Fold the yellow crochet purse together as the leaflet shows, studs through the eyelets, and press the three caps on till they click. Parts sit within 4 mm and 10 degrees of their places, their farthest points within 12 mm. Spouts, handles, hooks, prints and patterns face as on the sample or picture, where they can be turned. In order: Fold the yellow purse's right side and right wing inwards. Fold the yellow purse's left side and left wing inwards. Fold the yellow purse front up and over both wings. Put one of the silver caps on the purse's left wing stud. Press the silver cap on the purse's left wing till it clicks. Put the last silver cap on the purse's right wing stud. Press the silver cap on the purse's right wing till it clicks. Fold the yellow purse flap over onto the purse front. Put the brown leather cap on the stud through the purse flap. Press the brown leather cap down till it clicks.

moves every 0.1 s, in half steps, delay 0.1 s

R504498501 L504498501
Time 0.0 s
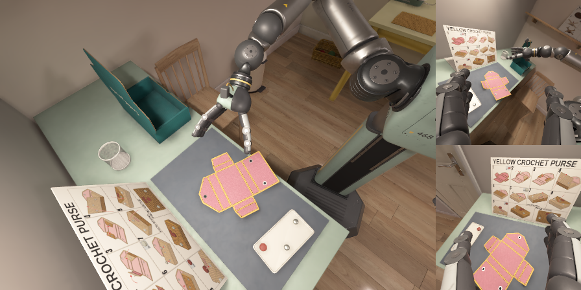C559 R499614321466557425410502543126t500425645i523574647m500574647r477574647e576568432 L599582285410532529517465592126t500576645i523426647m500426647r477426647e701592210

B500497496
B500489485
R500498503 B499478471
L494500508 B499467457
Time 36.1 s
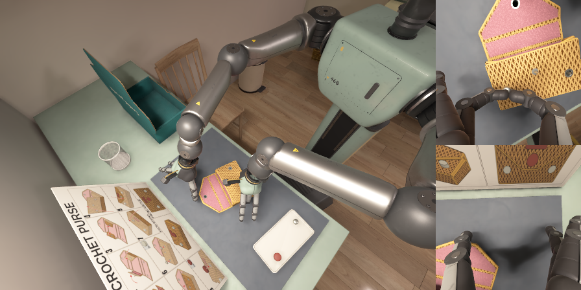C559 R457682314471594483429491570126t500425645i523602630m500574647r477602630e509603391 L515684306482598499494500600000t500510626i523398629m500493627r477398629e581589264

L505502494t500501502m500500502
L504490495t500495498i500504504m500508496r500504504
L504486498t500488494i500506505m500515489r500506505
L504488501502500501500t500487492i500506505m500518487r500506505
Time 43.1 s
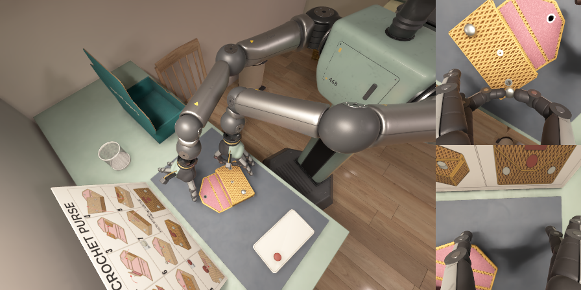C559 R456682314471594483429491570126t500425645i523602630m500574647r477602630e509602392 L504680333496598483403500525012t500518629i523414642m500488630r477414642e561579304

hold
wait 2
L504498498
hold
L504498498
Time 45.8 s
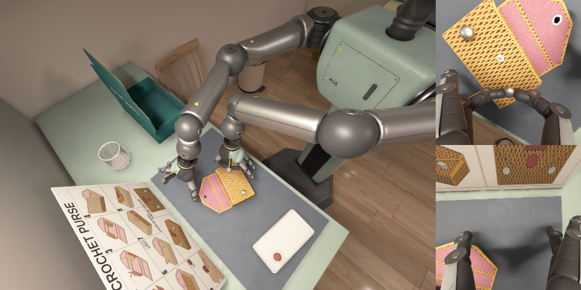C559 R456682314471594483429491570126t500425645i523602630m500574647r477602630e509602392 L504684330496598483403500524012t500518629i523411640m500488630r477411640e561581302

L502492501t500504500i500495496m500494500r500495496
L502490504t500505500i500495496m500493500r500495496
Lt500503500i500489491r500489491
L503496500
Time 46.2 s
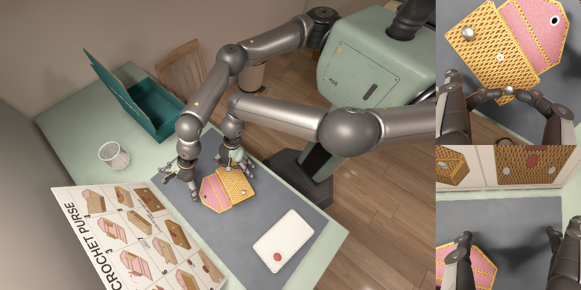C559 R456682314471594483429491570126t500425645i523602630m500574647r477602630e509602392 L504682331496598483403500524021t500521629i523411640m500482630r477411640e561581303

hold
hold
L503498500t500496500i500491492m500501500r500491492
L503496500t500493500m500505500
hold
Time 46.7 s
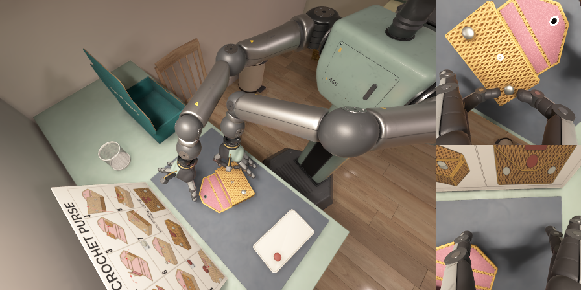C559 R456682314471594483429491570126t500425645i523602630m500574647r477602630e509602392 L504682331496598483403500524023t500522629i523405636m500481630r477405636e561581303

hold
Lt500497500m500505500
Lt500498500
Lt500497500m500505500
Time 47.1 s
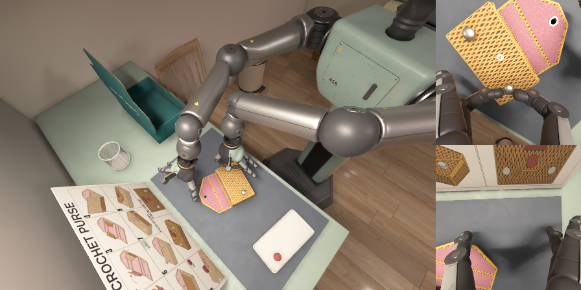C559 R456682314471594483429491570126t500425645i523602630m500574647r477602630e509602392 L504682331496598483403500524011t500516629i523402633m500486630r477402633e561580303

L503502500t500496500m500505500
L503506500t500496500m500505500
L503512500t500496499m500505500
L504518501t500496499m500505500
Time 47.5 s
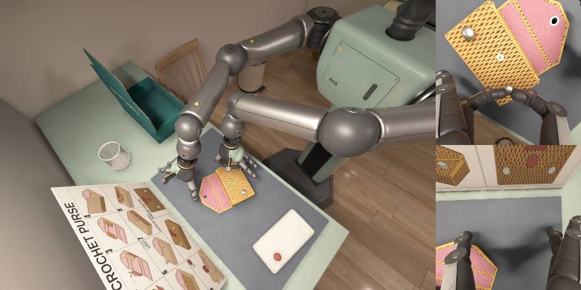C559 R456682314471594483429491570126t500425645i523602630m500574647r477602630e509602392 L504683331496598483403500524004t500513629i523402633m500491630r477402633e561581303

L504526501t500496500
L504534498
L504540495
L504538495
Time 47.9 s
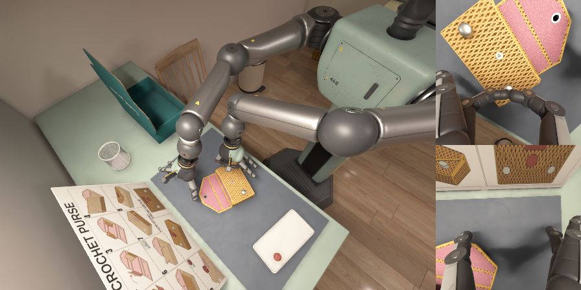C559 R457681314471594483429491570126t500425645i523602630m500574647r477602630e509602392 L504684331495598483403499524000t500509626i523402633m500494627r477402633e561582303

L505534496t500500504m500501504
L505522496t500503504
L505508496t500505504
L505496496
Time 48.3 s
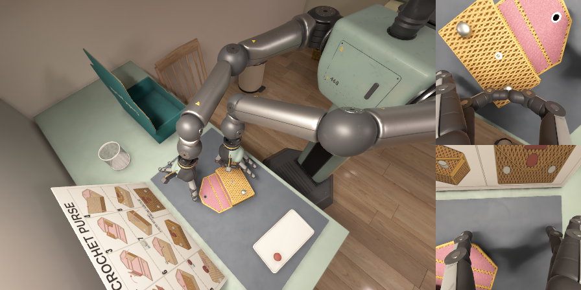C559 R456682314471594483429491570126t500425645i523602630m500574647r477602630e509603392 L504684331495598483403499524000t500509625i523402633m500494626r477402633e561583303

L505486496m500501504
L505486496t500499501i500496496m500501500r500496496
Lt500491496i500498498m500511493r500498498
L504496501t500485492i500501501m500518486r500501501
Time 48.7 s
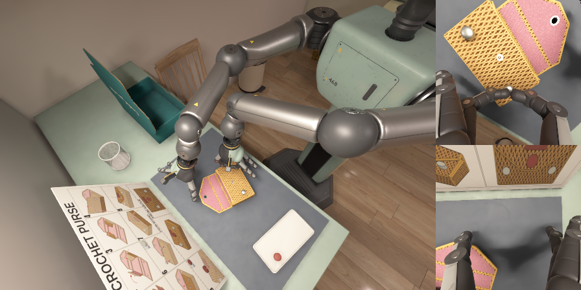C559 R456682314471594483429491570126t500425645i523602630m500574647r477602630e509602392 L504683331496598483403500524000t500513628i523402633m500495630r477402633e561581303

Lt500486491i500504503m500519485r500504503
Lt500487493m500518487
R503492500 L503488500t500496501i500501500m500508498r500501500
R503486500 L503476500499502502500t500517513i500495496m500485511r500495496
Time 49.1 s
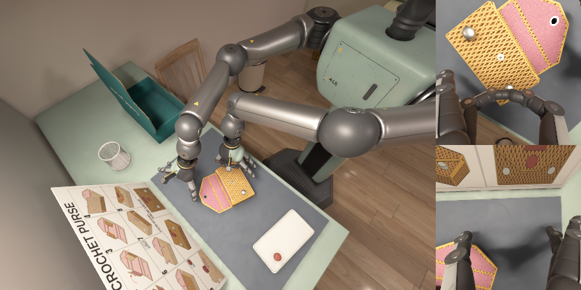C559 R456682314471594483429491570126t500425645i523602630m500574647r477602630e509602392 L504682331496598483403500524000t500508627i523406637m500497629r477406637e561581303

R504490498 L507470500498512506500t500531515i500491493m500463516r500491493
R504500498499498502500 L513472500497522510500t500533513m500462513
R504506498 L517474490496530512500t500526507i500495496r500495496
R503506500 L521476478495534514500
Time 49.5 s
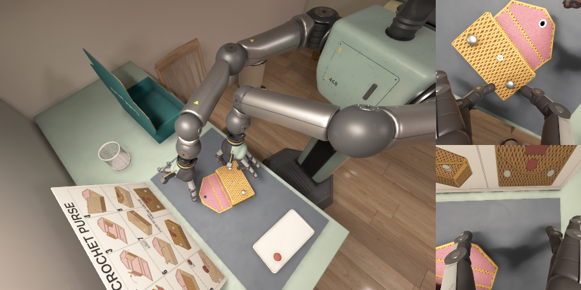C559 R456681314471594482428491569126t500425645i523602630m500574647r477602630e509602392 L505676331489598482407496535051t500534642i523399630m500465645r477399630e563576300

R504504501 L525482474494534515500
R504502501 L526486472494532515500e531472451
L527490470494534515500e534474451
R502498501498500499500 L530492470496534515500
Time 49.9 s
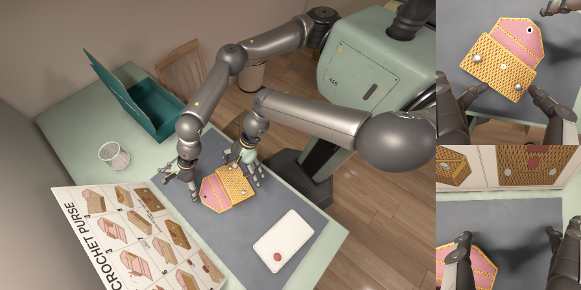C559 R456682314471594482428491569126t500425645i523602630m500574647r477602630e509602392 L510673325473595482420488558069t500545644i523398630m500458645r477398630e570569290

L530496470495534514500
L528500469494534515500
L527504470494534515500
R503498502 L526506475495532514500
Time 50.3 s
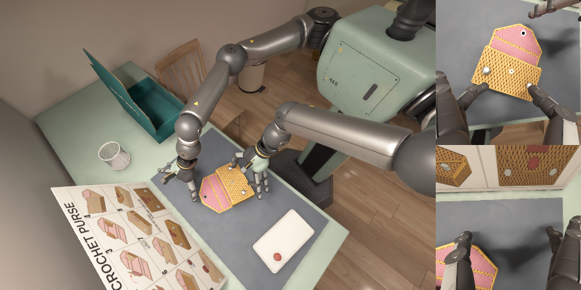C559 R456682314471594482428492569126t500425645i523602630m500574647r477602630e509602393 L515672318459590487439483578069t500544644i523398630m500458645r477398630e578566278

L519508484496526512500
L513508492497518508500
L507506498
hold
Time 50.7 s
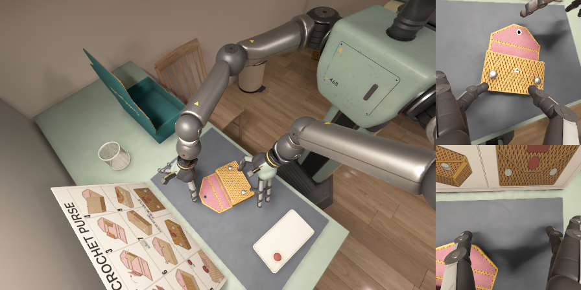C559 R456682313471594482428492569126t500425645i523602630m500574647r477602630e509602393 L519674315451587493455482587069t500544644i523398630m500458645r477398630e585567269

L500500503500500500500
hold
hold
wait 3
R503498500 L502498504
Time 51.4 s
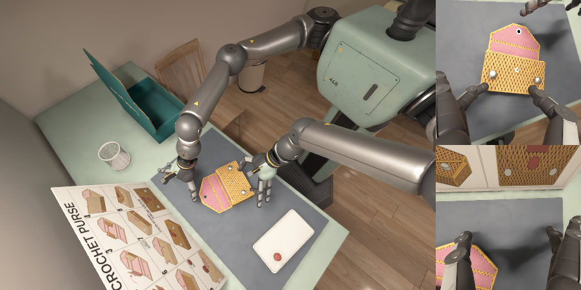C559 R456682314471594482428492569126t500425645i523602630m500574647r477602630e509602393 L518674315451587493455482587069t500544644i523398630m500458645r477398630e585567269

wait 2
R503498502
hold
R503500502 L502500501
R506508502 L501510498502500501500
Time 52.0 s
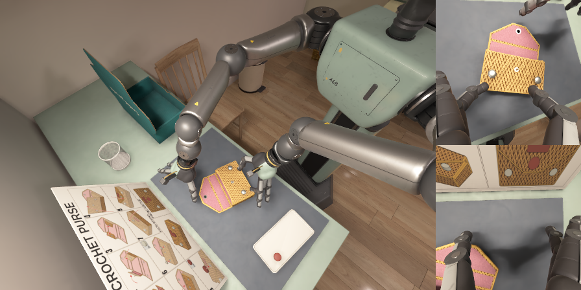C559 R456682313471594482428492569126t500425645i523602630m500574647r477602630e509602392 L518674315451587493455482587069t500544644i523398630m500458645r477398630e585567269

R510518503502502501500 L500520497
R510524503 L500522497
R510522503 L502520501
R511516506 L503518502499500502500
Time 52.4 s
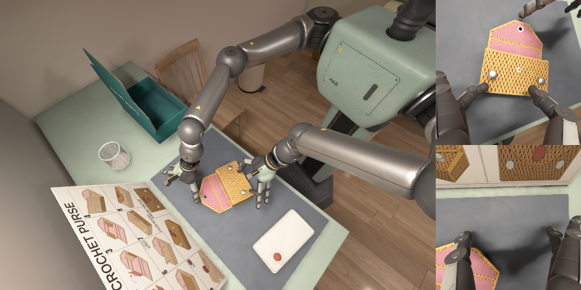C559 R457686313471594483429491570126t500425645i523602630m500574647r477602630e509604392 L518679315450587494455481587069t500544644i523398630m500458645r477398630e584570268

R514510508 L502514501
R516504509 L502510501m500499501e494504505
R514498508 L502510501e496506502
R509494504 Lm500498502
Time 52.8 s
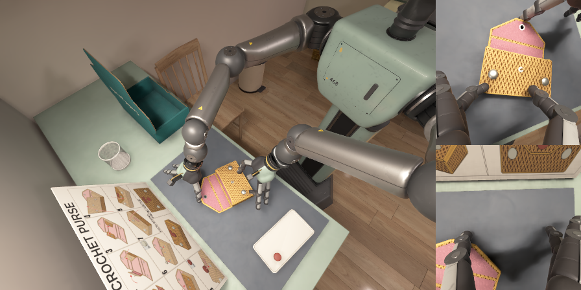C559 R460688315470594482429491570126t500425645i523602630m500574647r477602630e508606395 L518680315450586492455482588068t500544644i523398630m500459644r477398630e583571269

R509492504
R510486503t500498499
R512482504 Lm500497503
R515478506t500497498 Lm500496503
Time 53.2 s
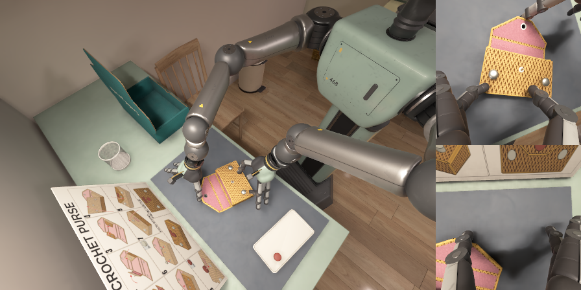C559 R461686315470594483430491571126t500427646i523602630m500574647r477602630e507605396 L518680315450586492455482588067t500544644i523398630m500459644r477398630e582571269

R518476509t500496498 L500510503
R524476511e494482515 Lm500495503
R530478513t500495498e495474516 Lm500495502e500512493
R535484514e495482516
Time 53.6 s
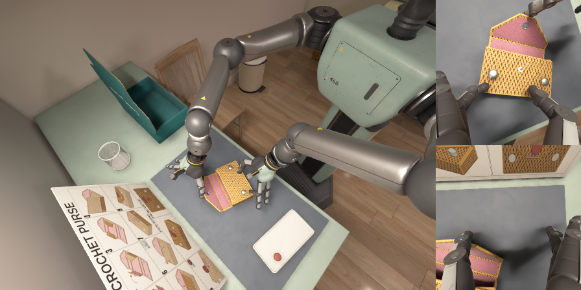C559 R464680317470594482430491571126t500426645i523602630m500574647r477602630e506602399 L518680315450586491455483588068t500544644i523398630m500458645r477398630e582571270

R538492513e497492518 Lm500495502
R536500512e498494513
R532496511t500499500e498488516 Lm500495502
R530484513500498500500t500501501e497476518
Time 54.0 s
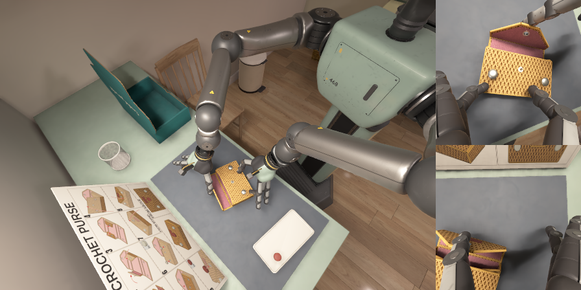C559 R472678320470594482429491570126t500422644i523602630m500574647r477602630e505599403 L518680315450586491455483588068t500544644i523398630m500458645r477398630e582571270

R532478514t500502501e498472513
R538480516e499474512 Lm500494502
R538482516e500468513
R538488516
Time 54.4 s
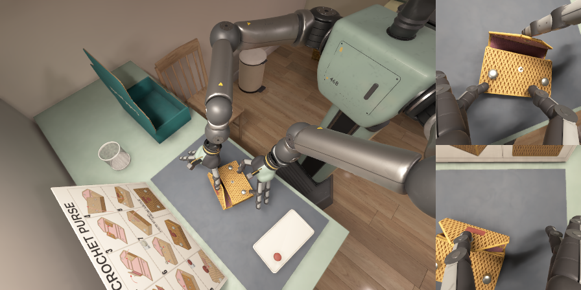C559 R479674323470594482429491570126t500424645i523602630m500574647r477602630e504593407 L518680315450586491455483588068t500544644i523398630m500458645r477398630e582571270

R538494516e500484510 Lm500493502
R536500515e501480508
R530504513e502482504 Lm500493501
R523504510e500494503 Lm500493501
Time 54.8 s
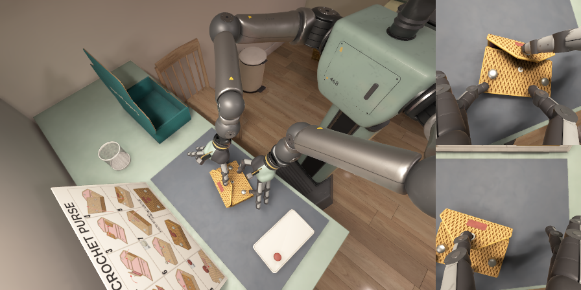C559 R487674326470594482429491569126t500424645i523602630m500574647r477602630e504588410 L518680315450586491455483588069t500544644i523398630m500458645r477398630e582571270

R515504506
R498500499 Lm500492501
R483498492
R470504487
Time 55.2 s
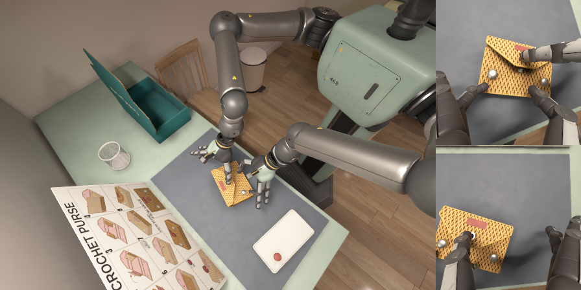C559 R488674327470594482429491570126t500424645i523602630m500574647r477602630e504587411 L518680315450586491455483588069t500544644i523398630m500457645r477398630e582571270

R462512484
R460518483
R465522484
R474520488
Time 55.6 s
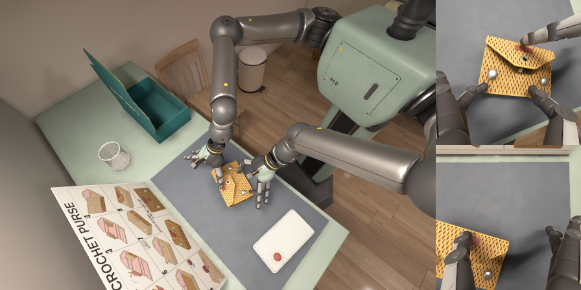C559 R480677324471594482429491569126t500424645i523602630m500574647r477602630e505589408 L518680315450586491455483588069t500544644i523398630m500457645r477398630e582571270

R483518492
R494518498 Lm500492502
R503518500
R510510503
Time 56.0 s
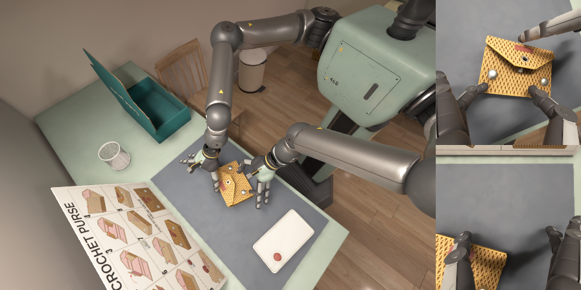C559 R477682322471594482429491569126t500424645i523602630m500574647r477602630e505592405 L518680315450586491455483588069t500544644i523398630m500457645r477398630e582571270

R515502506
R518496509
R520496507
R516498505
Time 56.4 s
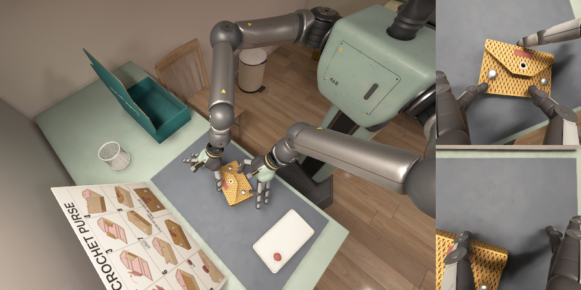C559 R480682324470594482429491569126t500424645i523602630m500574647r477602630e504592407 L518680315450586491455483588069t500544644i523398630m500457645r477398630e582571270

R510496503
R504492501
R498484499
R503474500
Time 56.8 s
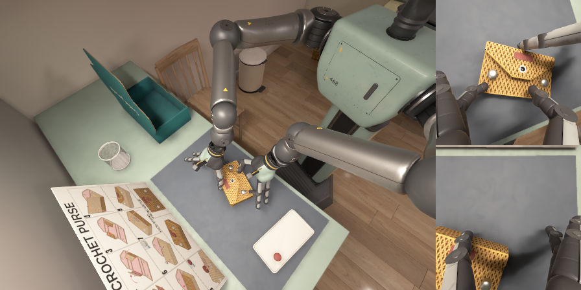C559 R481680324470594482429491570126t500425645i523602630m500574647r477602630e504591407 L518680315450586491455483588069t500544644i523398630m500457645r477398630e582571270

R512470504
R526480512 Lm500491502
R538490516
R535502514
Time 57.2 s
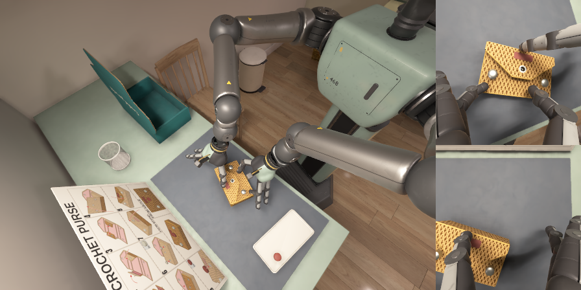C559 R485676326470594482429491569126t500425645i523602630m500574647r477602630e504589409 L518680315450586491455483588069t500544644i523398630m500457645r477398630e582571270

R526510509
R515514506
R508512503
R504508501 Lm500491501
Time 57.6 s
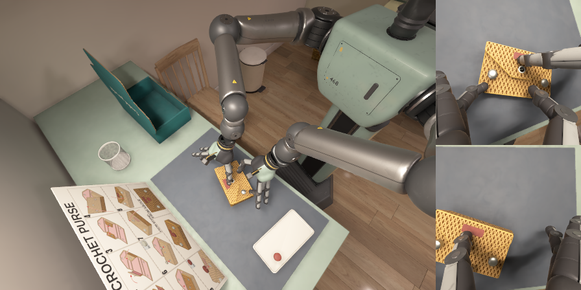C559 R489678328470594482429491569126t500425645i523602630m500574647r477602630e504590411 L518680315450586491455483588069t500544644i523398630m500457646r477398630e582571270

hold
hold
R501488498503496500500 L509498482504504495500t500499498m500497499
R500472500504492501500 L516486459502508491500t500495493m500504493
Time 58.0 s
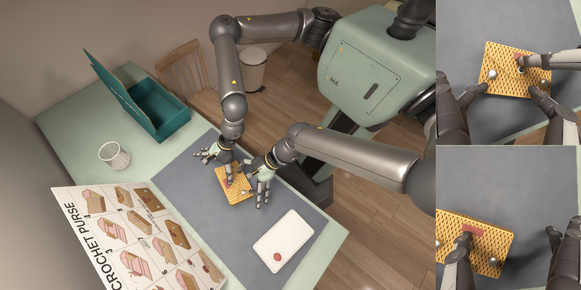C559 R490678328471594482429491570126t500424645i523602630m500574647r477602630e504590411 L518680315451587492455483588069t500544644i523398630m500457646r477398630e582571270

R502454501505488504500 L523478432502512491500t500492488m500510488
R504444505505488504500 L531478416501512488500t500490487m500513487e578512426
R500440510503488502500e511446508 L534482408500512487500t500490490m500512491e579524427
R496442515503488502500e512442514 L532492407497512488500m500510495e575532436
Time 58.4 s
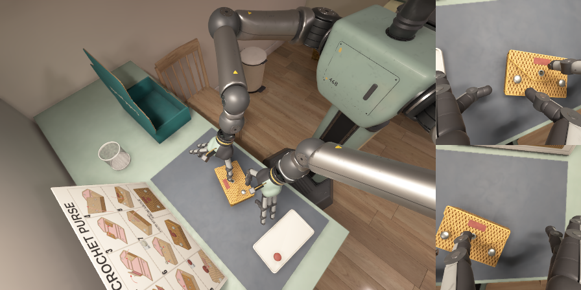C559 R489669328471594482423488563126t500424645i523602630m500574647r477602630e504585412 L523676300458591495461487591050t500535633i523398630m500467634r477398630e594570259

R490446523503488502500 L529496407497512488500m500503498e566526452
R486452529503488502500 L529502407498512486500t500498499m500502499e560528460
R482460537503488502500e506468532 L529506407495512486500t500498501m500503500e554530468
R480470543504488501500e510464533 L530510410495512486500t500506506m500504499
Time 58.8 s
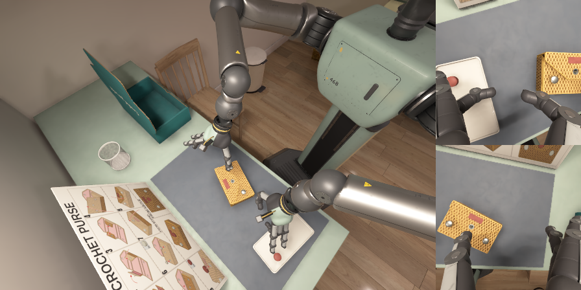C559 R487658334470594482418485555126t500424645i523602630m500574647r477602630e506575418 L530676279467594497469492595038t500529627i523398630m500473631r477398630e610575247

R479480549503488502500 L529514412497512488500t500497501m500503500
R476492552503488502500 L529520412497512488500m500501500
R477506548505488504500 L526530422495512486500t500495498e510526490
R480512540505490504500 L519536437495512486500e499534492
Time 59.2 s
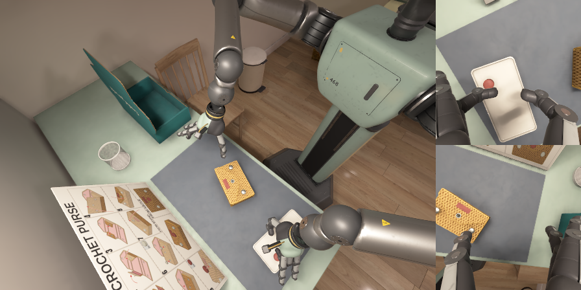C559 R482654344471594482414482547126t500424645i523602630m500574647r477602630e508570428 L536681259476597498477496597034t500528629i523398630m500476630r477398630e619579242

R486512529503492502500 L513534460497508490500e490524497
R493508520502494501500 L506526482498506493500
R499504512 L502514497
R501502506
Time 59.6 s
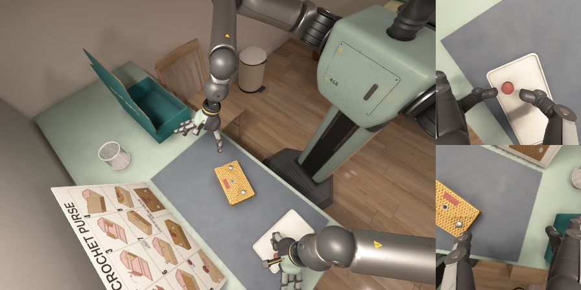C559 R478657349470594482411480542126t500424645i523602630m500574647r477602630e507571433 L539688251483598498483499599033t500526629i523398630m500476630r477398630e618584241

L502500501
hold
hold
hold
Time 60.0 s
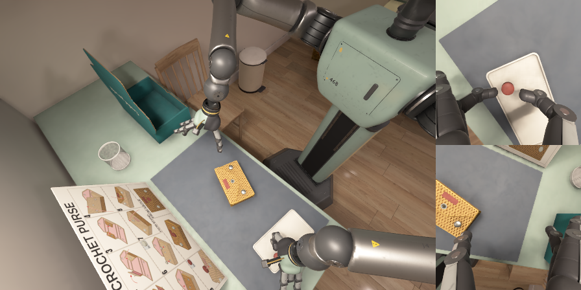C559 R478657349470594482411480542126t500424645i523602630m500574647r477602630e507571433 L539688251483598497483500599033t500526629i523398630m500476630r477398630e618584242

L504506501
L507514498
L505518496
L501516498
L502512501
